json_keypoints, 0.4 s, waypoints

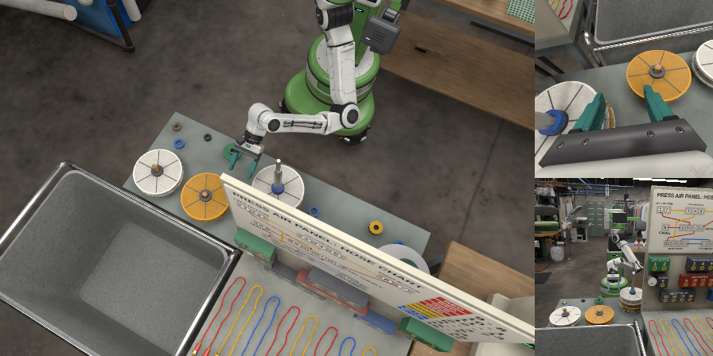R 916 -94 175, 78 -1 -62, -1 -100 0, 67. Base. Camera 1382 263 1548, -33 -17 -93, -44 90 -1
{"arm": {"points": [821.6, -92.6, 249.4, 916.3, -50.6, 174.8, 915.1, -137.6, 175.0]}, "base": [0.0, 0.0, 0.000]}

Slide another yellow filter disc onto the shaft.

{"arm": {"points": [929.5, -200.8, 196.2, 1024.6, -157.4, 123.0, 1024.3, -244.5, 122.7]}, "base": [-0.1, 0.0, 0.000]}
